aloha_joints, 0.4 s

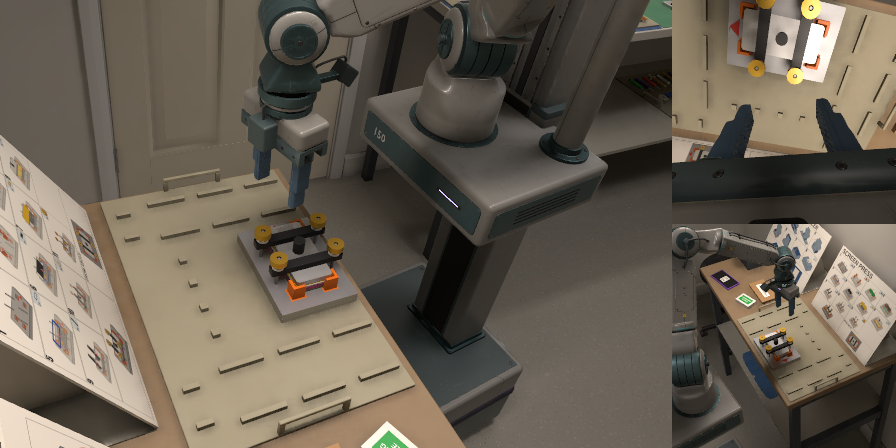R joints -65 40 -69 108 42 64 149, 506 121 205, -2 -1 -100, -18 98 0, 60. Torso joints 549. Base. Camera 878 689 746, -49 -57 -66, -83 54 14
[-1.142, 0.696, -1.213, 1.892, 0.725, 1.112, 2.603, 0.54, 0.549, 0.000, 0.000, 0.000]

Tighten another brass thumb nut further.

done
